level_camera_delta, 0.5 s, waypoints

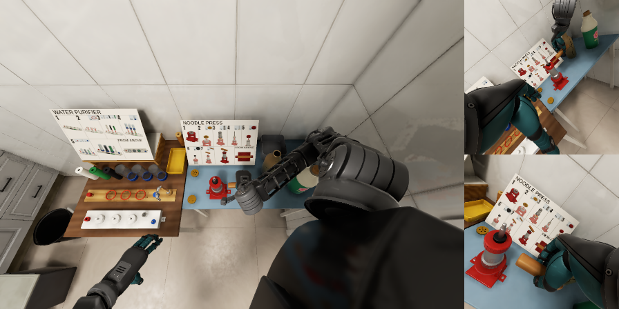R 35 697 199, 0 100 0, -2 0 100, 19, tips 15 29 124, 24 63 125, 6 63 125, -10 42 56. L -269 605 -77, -1 100 0, -28 0 -96, 96, tips 15 12 123, 21 -106 124, 4 -106 125, -13 -107 122. Base. Head -60 63. Camera 917, 0 89 45, 100 0 0

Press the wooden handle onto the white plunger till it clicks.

R424426512500502500485t502514496i499492498m500494497r500500501 L500500500 B500500500 E500500
